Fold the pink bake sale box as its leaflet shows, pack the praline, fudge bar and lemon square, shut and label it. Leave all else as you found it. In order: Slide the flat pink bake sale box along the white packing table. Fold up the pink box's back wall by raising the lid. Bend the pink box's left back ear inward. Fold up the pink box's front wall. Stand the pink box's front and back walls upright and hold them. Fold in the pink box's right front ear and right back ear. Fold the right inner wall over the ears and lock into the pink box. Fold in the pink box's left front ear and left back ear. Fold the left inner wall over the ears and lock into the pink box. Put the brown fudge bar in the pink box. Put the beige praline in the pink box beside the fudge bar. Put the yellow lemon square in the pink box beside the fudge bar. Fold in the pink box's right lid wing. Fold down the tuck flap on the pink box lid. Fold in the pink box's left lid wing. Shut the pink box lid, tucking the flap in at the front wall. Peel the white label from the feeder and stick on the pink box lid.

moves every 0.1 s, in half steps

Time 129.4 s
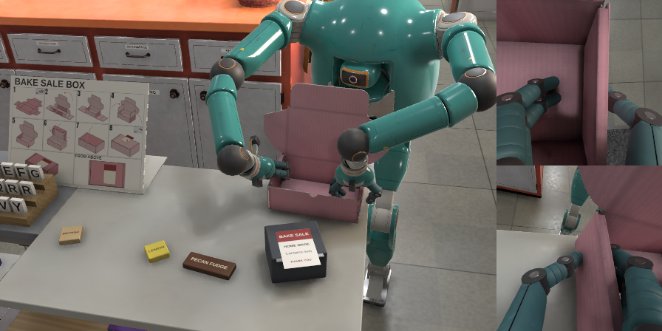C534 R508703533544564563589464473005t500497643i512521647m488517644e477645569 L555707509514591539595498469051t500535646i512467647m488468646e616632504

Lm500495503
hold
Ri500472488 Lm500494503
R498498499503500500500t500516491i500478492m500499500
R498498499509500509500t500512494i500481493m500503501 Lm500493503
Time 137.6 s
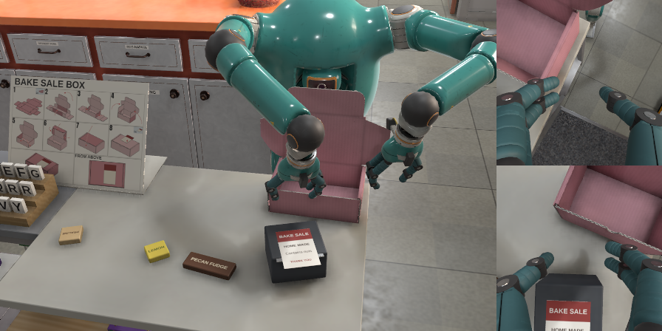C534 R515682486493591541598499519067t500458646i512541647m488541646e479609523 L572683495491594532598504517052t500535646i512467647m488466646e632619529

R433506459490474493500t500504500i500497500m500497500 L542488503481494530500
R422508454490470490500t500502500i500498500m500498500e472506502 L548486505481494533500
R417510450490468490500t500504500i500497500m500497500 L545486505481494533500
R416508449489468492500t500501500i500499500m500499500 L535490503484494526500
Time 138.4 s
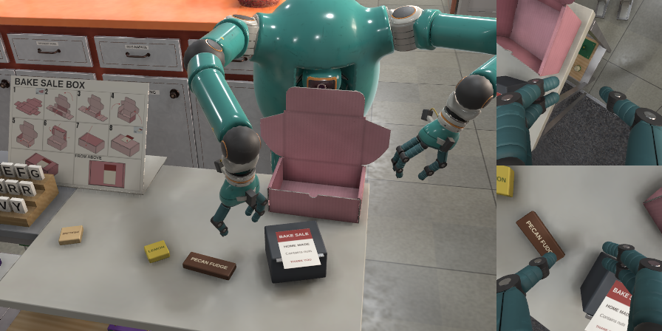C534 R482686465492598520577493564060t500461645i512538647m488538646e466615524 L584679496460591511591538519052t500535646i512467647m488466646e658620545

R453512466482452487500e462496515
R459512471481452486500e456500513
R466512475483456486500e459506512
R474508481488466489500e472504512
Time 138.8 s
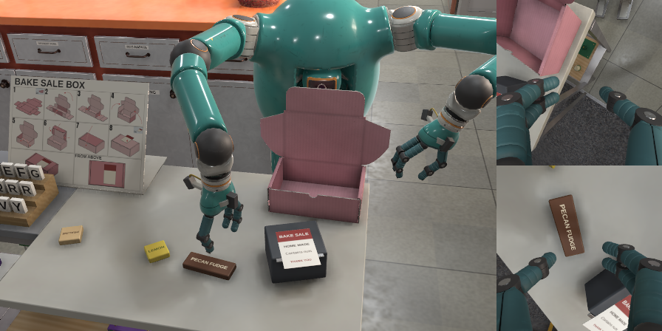C534 R473688458498600506550496587060t500461645i512538647m488538646e458615526 L584679496460591511591538518052t500535646i512467647m488466646e658620545

R482508487490476493500
R493502493495488496500
hold
hold
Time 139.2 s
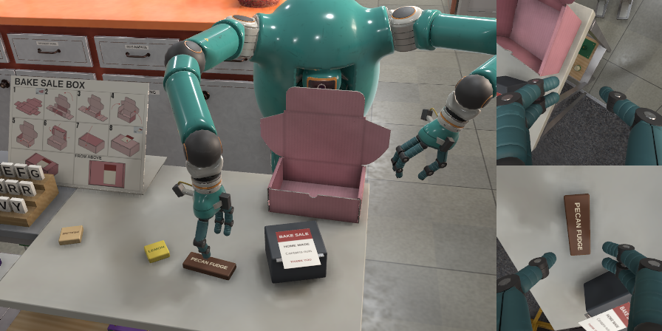C534 R471690456501600502540498592060t500461645i512538647m488538646e455616527 L584679496460591511591538518052t500535646i512467647m488466646e658620545

hold
hold
hold
R500498500
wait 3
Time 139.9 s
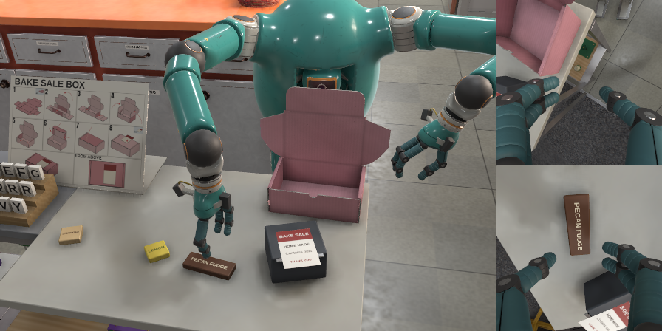C534 R471689456501600502540498592060t500461645i512538647m488538646e455616527 L584679496460591511591538518052t500535646i512467647m488466646e658620545

R500510500
R503524500
R504542498
R504554498497498500500
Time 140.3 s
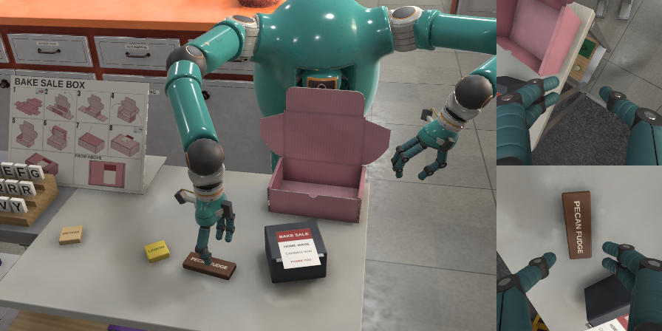C534 R471696456501600502540498592060t500461645i512538647m488538646e456619527 L584679496460591511591538518052t500535646i512467647m488466646e658620545

R501556498
R501548498
R501538498
R503534500
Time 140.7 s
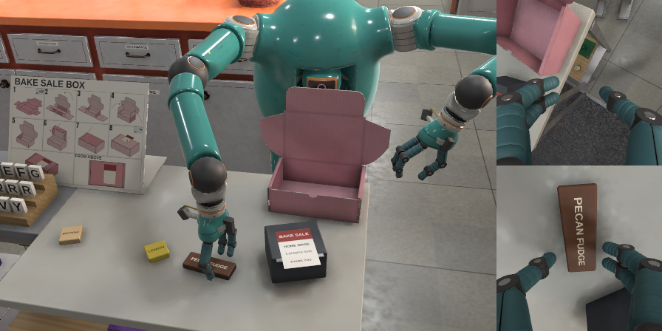C534 R472706455501600501539499592060t500461645i512538647m488538646e456625526 L584679496460591511591538518052t500535646i512467647m488466646e658620545

R500524500
R499516502e505506496
Re504498498
hold
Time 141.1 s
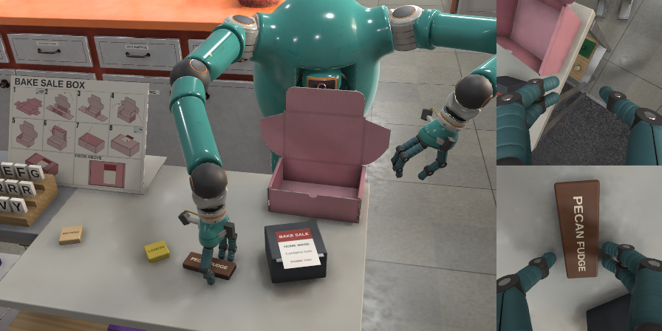C534 R472708456501600501539499592060t500461645i512538647m488538646e457626525 L584679496460591511591538518052t500535646i512467647m488466646e658620545

hold
hold
R500500500t500504500i500496500m500496500
R500502500t500505500i500495500m500495500 L500500500
Rt500505500i500495500m500495500
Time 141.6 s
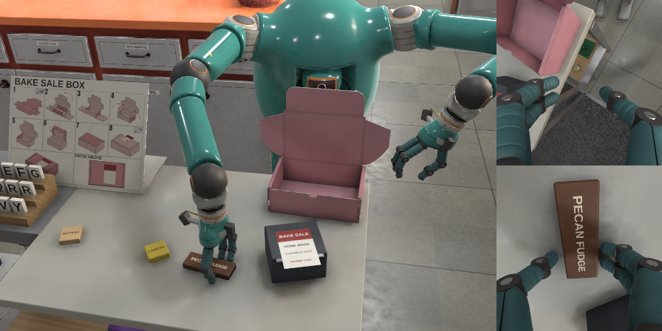C534 R472709456501600501539499592053t500464645i512534647m488535646e457626525 L584679496460591511591538518052t500535646i512467647m488466646e658620545

R500502500t500505500i500495500m500495500
Rt500505500i500495500m500495500
Rt500505500i500495500m500495500
Rt500505500i500495500m500495500
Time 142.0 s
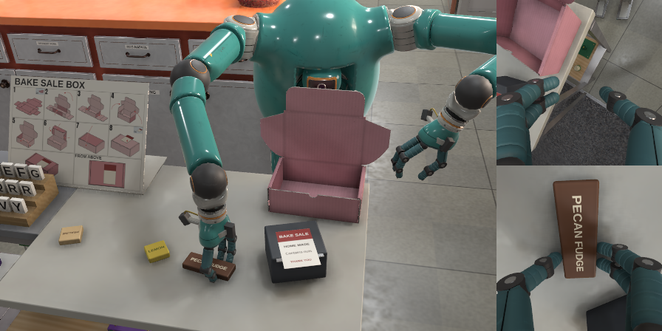C534 R472709456500600501539499592043t500469645i512529647m488529647e457626525 L584679496460591511591538518052t500535646i512467647m488466646e658620545

Rt500505500i500494500m500495500
Rt500499500i500499500m500499500
Rt500503499i500497499m500498499
Rt500507498i500495498m500496499
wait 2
R500496500i500496499m500496499
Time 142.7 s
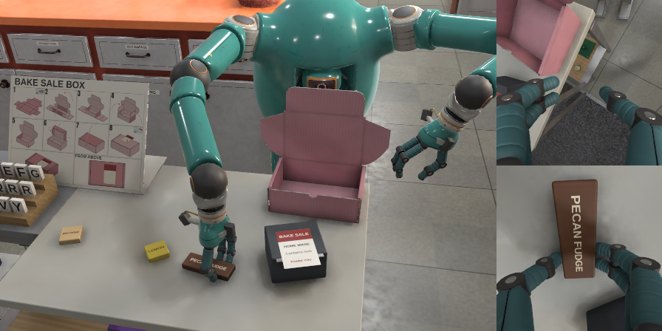C534 R472709456500600501539499592040t500470645i512527646m488527646e457626525 L584679496460591511591538519052t500535646i512467647m488466646e658620545

R500488500
R500468500
R500450500
R498432499
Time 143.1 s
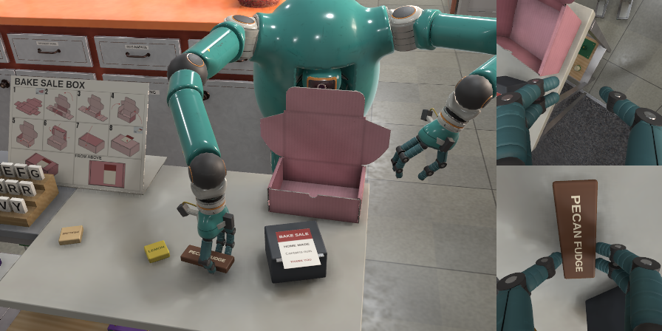C534 R472701456500600501539499592040t500470645i512527646m488527646e456623526 L584679496460591511591538518052t500535646i512467647m488466646e658620545

R501422498e499458504
R503420502501502498500e500452507
R510426510501508498500
R526444526502522501500
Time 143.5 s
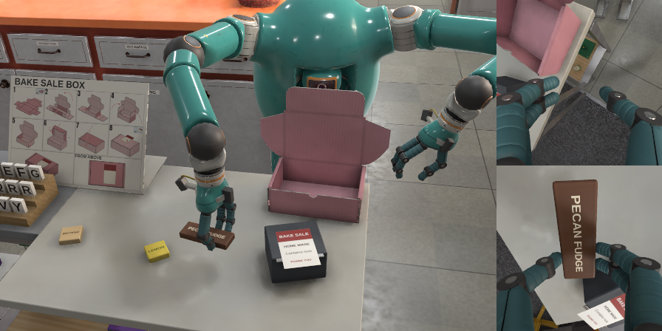C534 R473685457501600501543499590040t500470645i512527646m488527646e455613528 L584679496460591511591538519052t500535646i512467647m488466646e658620545

R542462538502534501500
R559482552502548501500
R566494562502556501500
R573498567500558500500e492454521
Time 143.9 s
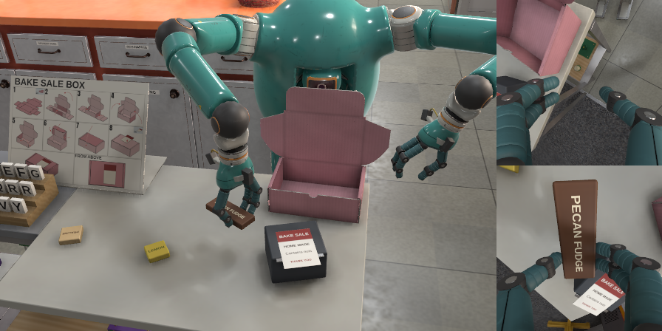C534 R484681467500600501569499573040t500470645i512527646m488527646e451604532 L584679496460591511591538518052t500535646i512467647m488466646e658620545

R574498568500560500500
R573496567502560501500
R573500567503558500500
R574500565501554498500e520466507
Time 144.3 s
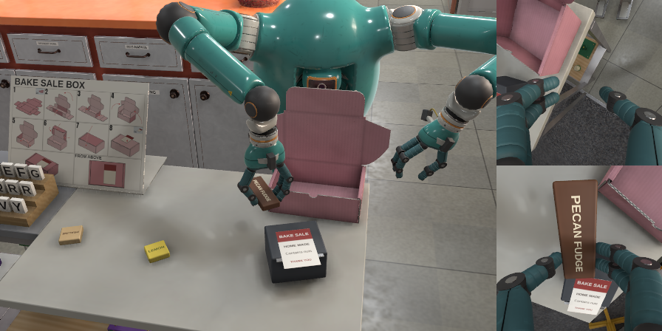C534 R501681484501600501595499533040t500471645i512527646m488527646e452596535 L584679496460591511591538519052t500535646i512467647m488466646e658620545

R575502567501552498500e530466502
R578502566500548500500e537468500
R578504566500546500500e543470499
R580504567501546498500e550470499
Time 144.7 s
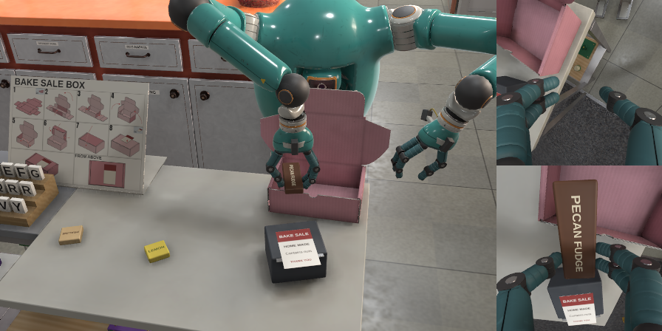C534 R518682498501600500600499498040t500471645i512527646m488527646e460589535 L584679496460591511591538519052t500535646i512467647m488466646e658620545

R575506564503542500500e553472499
R564510558501536498500
R547518548500526500500e533494495
R527520534500516500500e514510491
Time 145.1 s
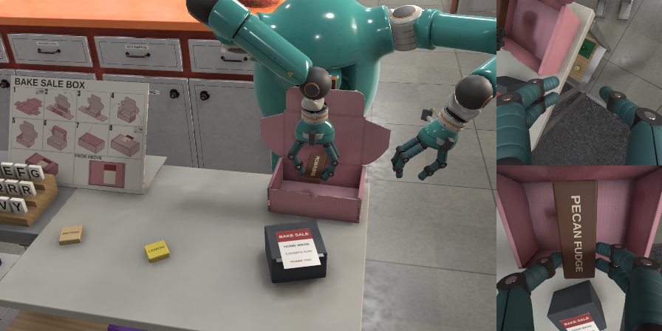C534 R530685510501600500597499475040t500471645i512527646m488527646e470584535 L584679496460591511591538519052t500535646i512467647m488466646e658620545

R513516519e501514491
R504508508501502498500
hold
hold
hold
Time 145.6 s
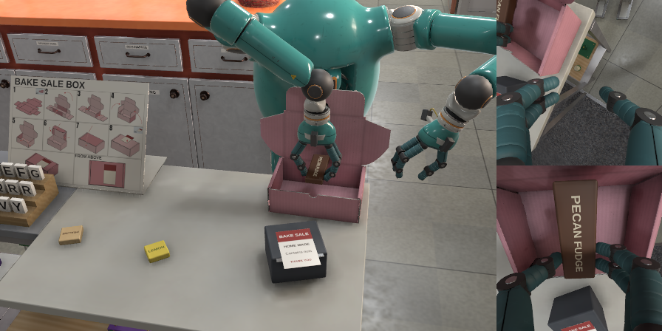C534 R531686512502600500596498473040t500471645i512527646m488527646e470586533 L584679496460591511591538518052t500535646i512467647m488466646e658620545

hold
R500508500
R501518498
R500534497499500502500
R500544497
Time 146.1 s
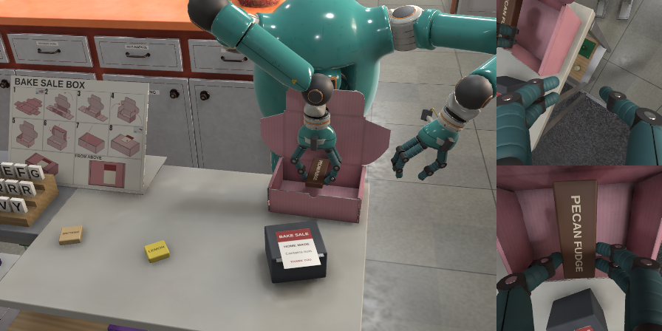C534 R531690511502600500596498473040t500471645i512527646m488527646e472588532 L584679496460591511591538518052t500535646i512467647m488466646e658620545

R500552500
R501554498e519524484
R500552500e519520487
R500546500
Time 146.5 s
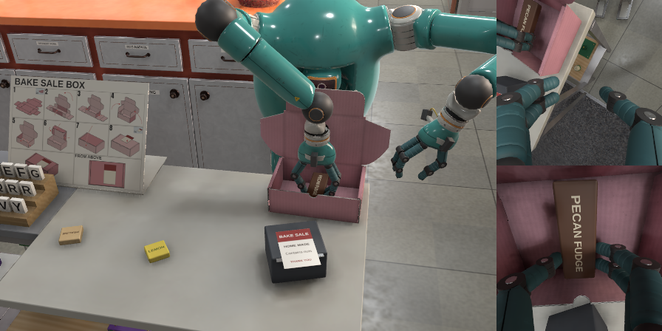C534 R531701511501600500596499473040t500471645i512527646m488527646e476594529 L584679496460591511591538518052t500535646i512467647m488466646e658620545

R500534500
R498524499
R498514499
R500508500
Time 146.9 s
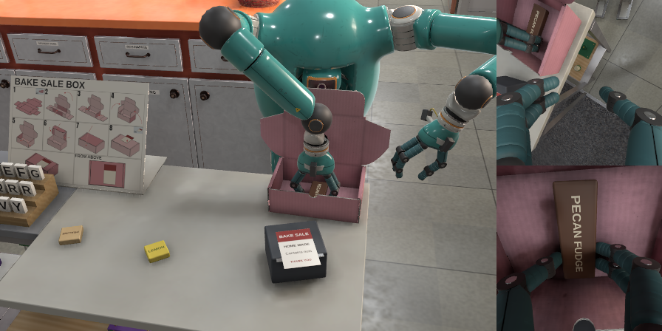C534 R531707511501600500596499473040t500471645i512527646m488527646e477597527 L584679496460591511591538518052t500535646i512467647m488466646e658620545

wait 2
R500500500
hold
Rt500505499i500497499m500497499
R500498500t500502500i500499500m500499500
R500496500t500499500i500501500m500501500
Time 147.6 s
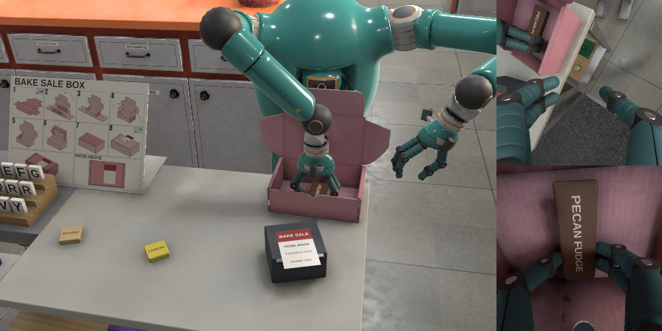C534 R531708511501600500596499473040t500470645i512528646m488527646e477598527 L584679496460591511591538519052t500535646i512467647m488466646e658620545

R500492500t500498500i500502500m500502500
R500488500t500497500i500503500m500503500
R500476500t500496500i500504500m500504500
R500460500i500505500m500505500
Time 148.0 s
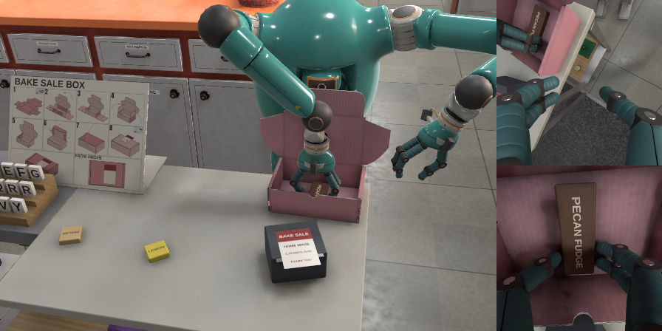C534 R531704511501600500596499473046t500467645i512531646m488530646e476596528 L584679496460591511591538519052t500535646i512467647m488466646e658620545

R500440500t500497500e484466518
R501424498e484460523
R500424497e478462524
R498436496e483470520
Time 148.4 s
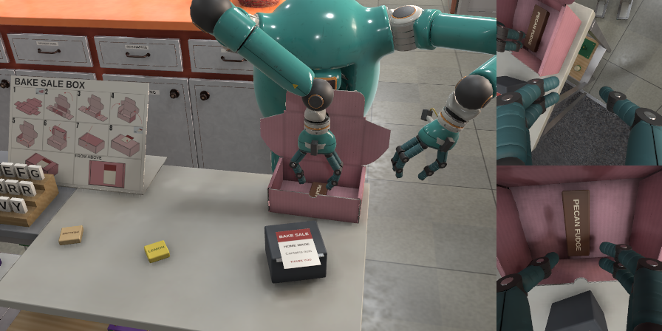C534 R531690511502600499596498473052t500464645i512534646m488534646e472588532 L584679496460591511591538518052t500535646i512467647m488466646e658620545

R500464497
R501486498
hold
hold
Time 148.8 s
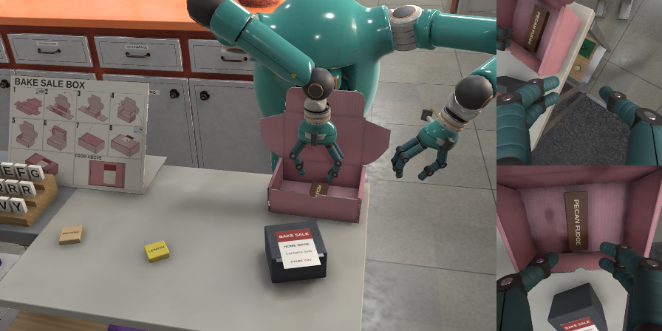C534 R531685510501600500596499473053t500464645i512534646m488534646e471586534 L584679496460591511591538519052t500535646i512467647m488466646e658620545

R484500498500502500500t500496500i500505500m500505500
R465500497500506500500t500490500i500510500m500511500
R439500496499512502500
R419498493499518502500m500506500e426508521
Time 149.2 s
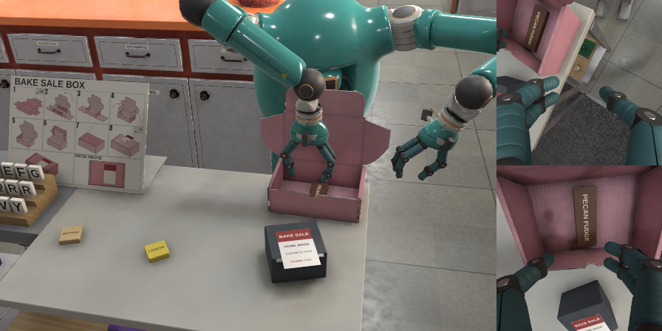C534 R524685510501600499595499469068t500457645i512542647m488542646e465586535 L584679496460591511591538518052t500535646i512467647m488466646e658620545

R403496492497522500500e413514529
R398498491498522503500e408518535
R398498491498522503500e413522539
R398498491498522503500e417522544
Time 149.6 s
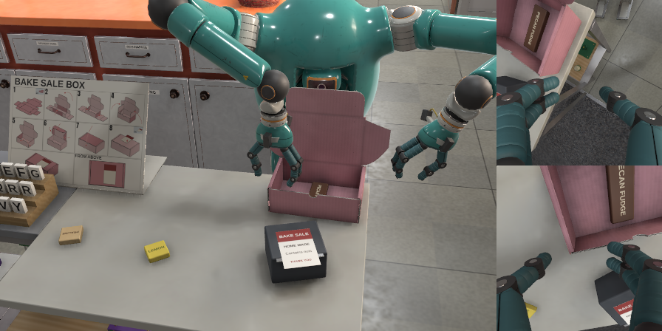C534 R503684507500600497589499454072t500455645i512544646m488544646e445590542 L584679496460591511591538519052t500535646i512467647m488466646e658620545

R395496491498522503500e418528549
R397498492499522502500
R398498491499524502500
R398496491498522503500
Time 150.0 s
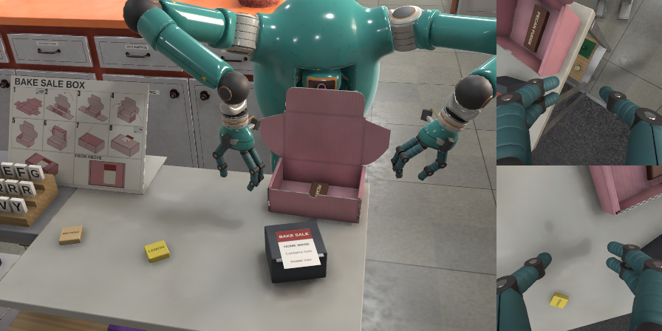C534 R480683505498600496579499439072t500455645i512544646m488544646e429595554 L584679496460591511591538518052t500535646i512467647m488466646e658620545

R398496491498522503500
R397496490498522503500
R397498490498524503500
R399502489499524502500
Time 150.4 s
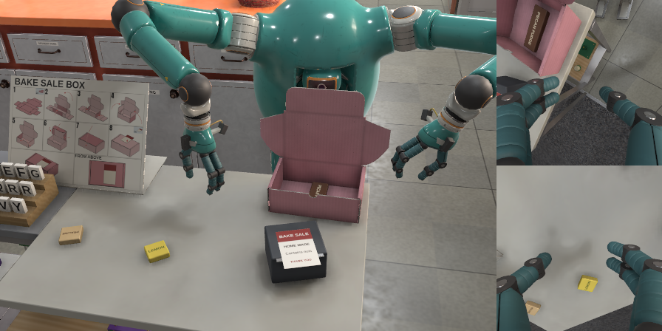C534 R458682503496600495568499427072t500455645i512544646m488544646e419600565 L584679496460591511591538518052t500535646i512467647m488466646e658620545

R401504488499524502500
R399508486498524503500
R400510485498524503500
R399510486498526503500
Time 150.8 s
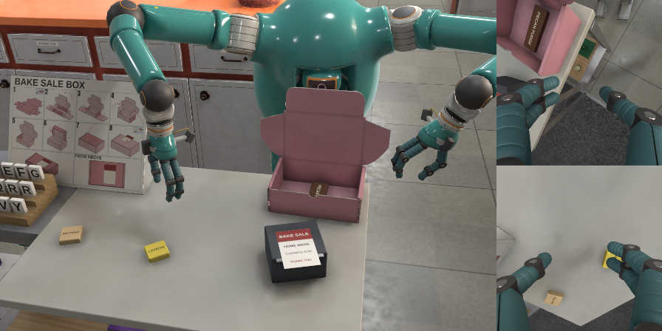C534 R439684500494600495555499417072t500455645i512544646m488544646e415604571 L584679496460591511591538519052t500535646i512467647m488466646e658620545

R399510486498526503500
R397512485498526503500
R401512483498524503500
R398510484495524504500
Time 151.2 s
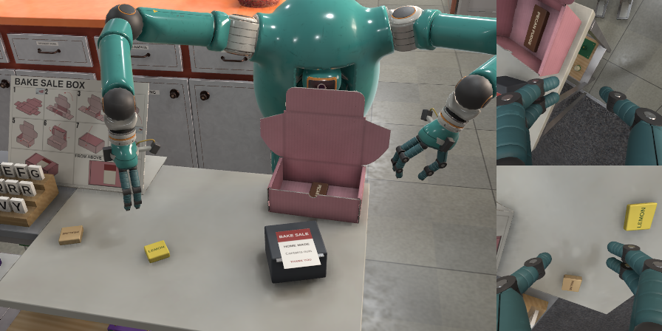C534 R414686496491599495536498407072t500455645i512544646m488544646e414607572 L584679496460591511591538519052t500535646i512467647m488466646e658620545

R400510485495524504500
R400510485498526503500
R403510484498526503500
R412510486498522503500
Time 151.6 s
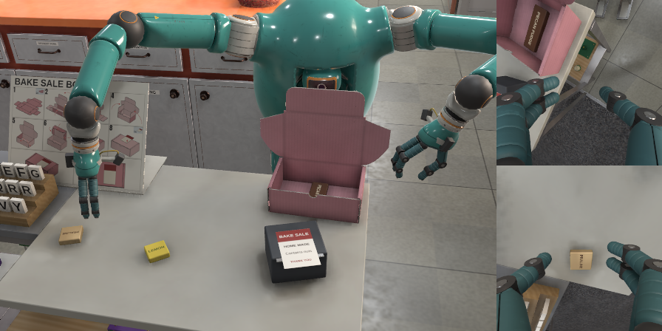C534 R395688493489599495520497402072t500455645i512544646m488544646e415610567 L584679496460591511591538518052t500535646i512467647m488466646e658620545

R431506490498516503500
R453504493499510502500
R478502496499506502500
hold
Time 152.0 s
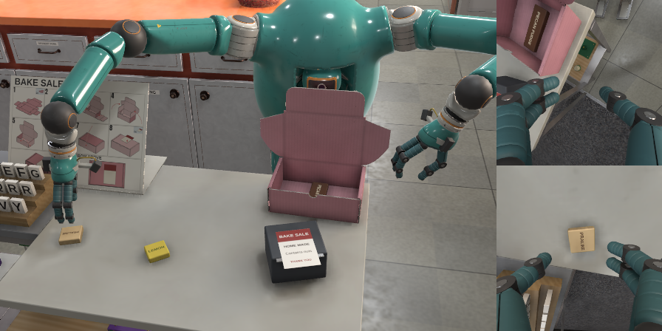C534 R382690491487599495509496401072t500455645i512544646m488544646e417613562 L584679496460591511591538518052t500535646i512467647m488466646e658620545

hold
hold
R498510499e504498491
R495522496500498500500
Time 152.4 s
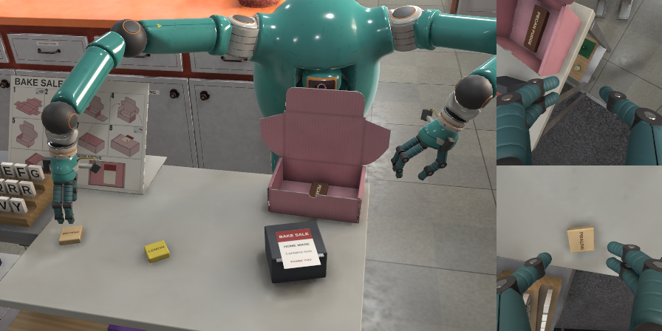C534 R381691491487599495509496401072t500455645i512544646m488544646e417613562 L584679496460591511591538518052t500535646i512467647m488466646e658620545

R490538493500496500500
R487552493500496500500
R490552493
R492546494499498502500
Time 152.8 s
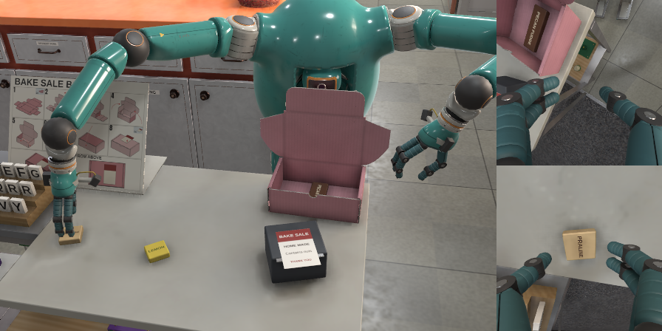C534 R380700490487599494512496401072t500455645i512544646m488544646e419618557 L584679496460591511591538519052t500535646i512467647m488466646e658620545

R495536496
R494530498
R496522499
R498514499
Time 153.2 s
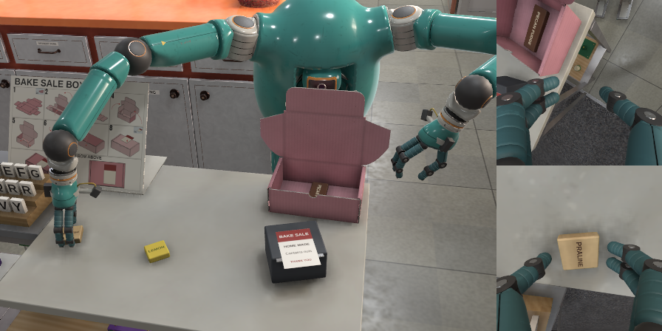C534 R378707489487599494512496401072t500455645i512544646m488544646e419623555 L584679496460591511591538518052t500535646i512467647m488466646e658620545

R501506498
R500502500
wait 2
Rt500505500i500496500m500496500
R500502500i500495500m500495500
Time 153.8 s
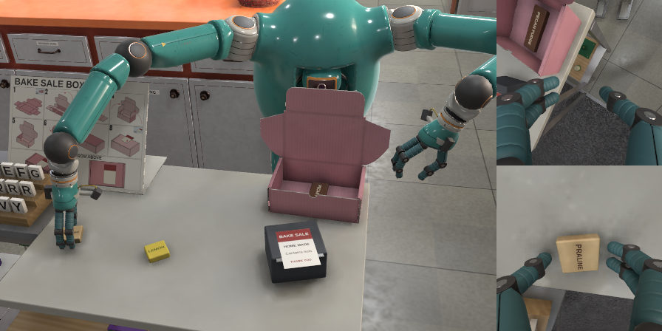C534 R378708489486599494512496401071t500455645i512543646m488543646e419623555 L584679496460591511591538518052t500535646i512467647m488466646e658620545

Rt500505500i500495500m500495500
Rt500505500i500495500m500495500
Rt500505500i500495500m500495500
Rt500505500i500495500m500495500
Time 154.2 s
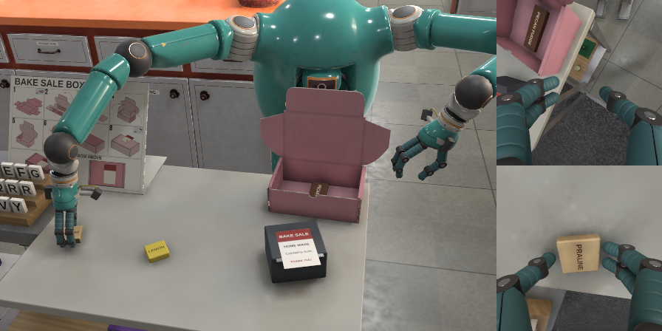C534 R378708489486599494512496401059t500461645i512537646m488537646e419623555 L584679496460591511591538518052t500535646i512467647m488466646e658620545

Rt500505500i500495500m500495500
Rt500505500i500495500m500495500
Rt500505500i500495500m500495500
Rt500505500i500495500m500495500
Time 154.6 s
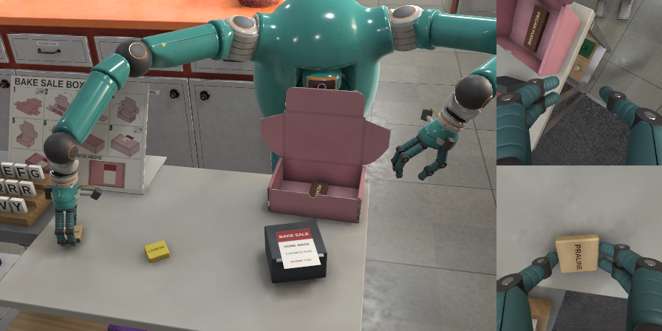C534 R378708489486599494512496401049t500465645i512531647m488532647e419623555 L584679496460591511591538518052t500535646i512467647m488466646e658620545

Rt500501500i500499500m500499500
Rt500504499i500498499m500498499
Rt500507499i500496499m500496499
hold
Rt500507499i500495499m500495499
R500496500
R502486501
R504466501
